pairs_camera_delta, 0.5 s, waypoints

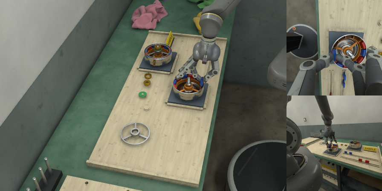R 260 -80 1629, -3 80 60, -96 -19 21, 2, tips 0 -12 175, 30 104 173, 0 13 177, -30 102 174. Camera 1174, -6 -74 -67

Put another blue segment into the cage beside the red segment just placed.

position x=+4 y=+15 z=+16 rotation rx=+0.4 ry=-2.2 rz=+0.9 grip=-2 thumb thumb_x=+0 thumb_y=+22 thumb_z=-11 index index_x=+0 index_y=+4 index_z=-3 middle middle_x=+0 middle_y=-34 middle_z=-19 ring ring_x=+0 ring_y=+6 ring_z=-4
